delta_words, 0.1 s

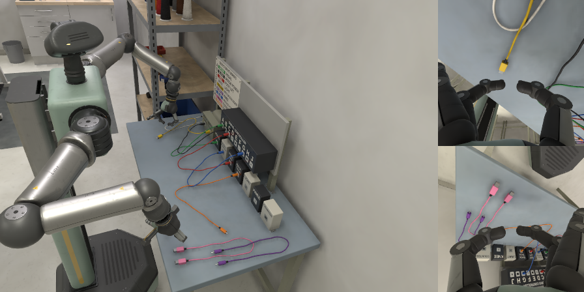R -93 867 667, 16 92 35, -81 -8 58, 16, tips 0 -18 129, 23 101 131, 0 16 130, -23 102 129. L -235 938 1473, -18 97 -18, 95 12 -29, 17, tips 0 18 129, 23 -103 129, 0 -17 130, -23 -103 129. Base. Camera 1020, 4 59 81, 100 -8 0

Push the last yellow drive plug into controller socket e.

R right 0 close 1t500500500i500502498m500500500r500500500 L left 11 down 19 away 9 tipnear 1 cw 8 tipright 1 close 1t500500500i500500501m500500500r500500500 B500500500
